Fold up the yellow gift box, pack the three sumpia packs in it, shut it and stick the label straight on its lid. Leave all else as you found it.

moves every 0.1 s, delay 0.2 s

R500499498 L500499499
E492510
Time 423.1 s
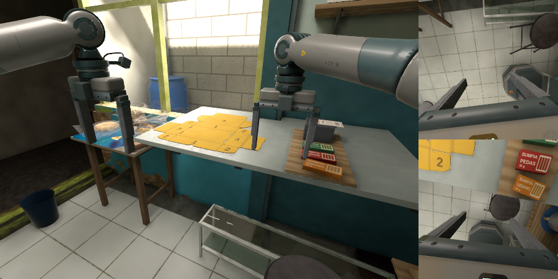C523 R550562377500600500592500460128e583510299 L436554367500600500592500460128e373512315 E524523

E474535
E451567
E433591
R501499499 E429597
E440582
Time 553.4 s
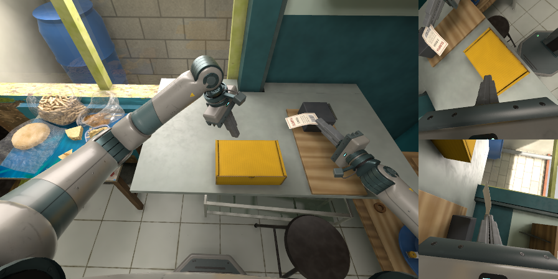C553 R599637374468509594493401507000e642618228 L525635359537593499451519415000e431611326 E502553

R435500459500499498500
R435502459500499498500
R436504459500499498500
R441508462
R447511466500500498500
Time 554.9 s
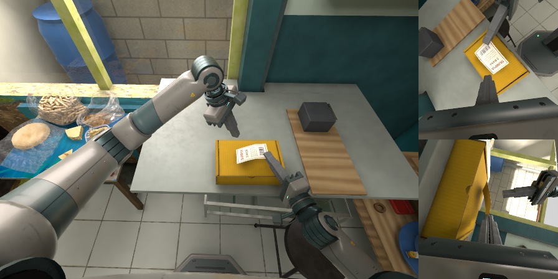C553 R551643344468512594487401508000e623633212 L526635359537593499451519415000e432611327 E502553

R500515499 L523519472500504505500e519502501
R500522498 L526531468500504506500e517501501
R501522498 L520537475501503505500e511504498
R499516498 L510537485
L504534493
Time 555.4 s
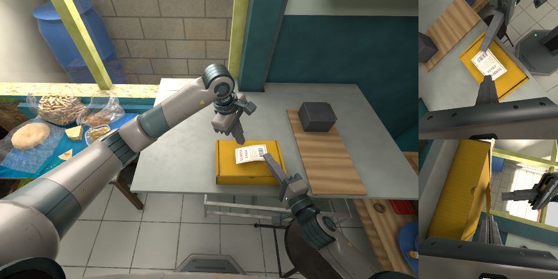C553 R551648344468512594487401508000e618635209 L532642351532595498447516417000e437611327 E502553

L500527497
R499501499500500500508 L499521499
L499513499
hold
hold
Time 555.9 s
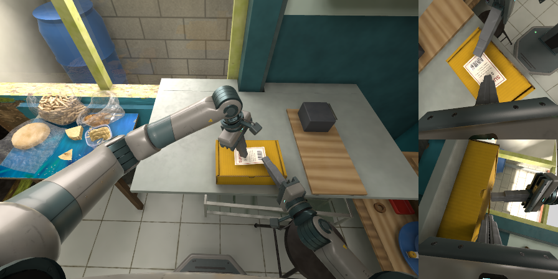C553 R551651344468512594487401508007e616636208 L534654349531595498446516418000e437615324 E502553

R500499500500500500504
R500496500
R500494498
R503493488
R507494477
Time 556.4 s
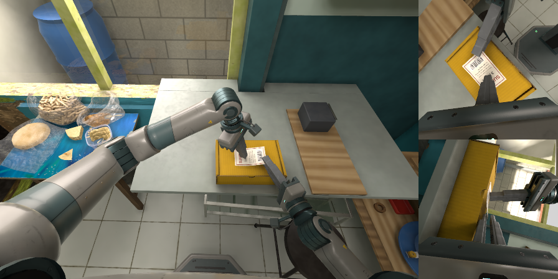C553 R552651344468512594487401508011e617636208 L534655349531595498446516418000e437615324 E502553

R509494468
R512492466 L500502499
R518486472501496500500 L502493499
R525480480501491500500 L507484499
R530474486501487500500 L522483499
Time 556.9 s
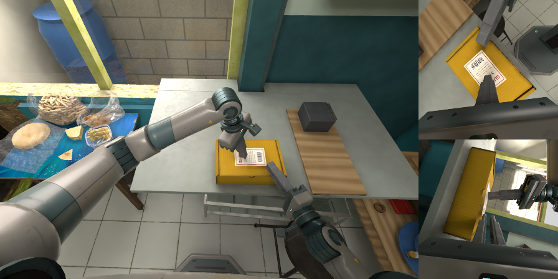C553 R555648334467512594487401508011e619630196 L534655349531595498446516418000e437615324 E502553

R532472488500485500540 L533490499
R532471488500485500540 L529506498
R532471488500485500540 L516518498
R531471488501485500527 L504517498
R529472489501485500500 L499508499
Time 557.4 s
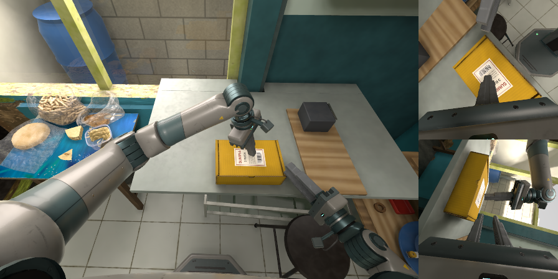C553 R568638328451512586486401505051e638611195 L543652349530595498445515418000e445614325 E502553

R521480492 L501494499
L506484499
R504495498500498500500 L519483499
L529489499
L526505498
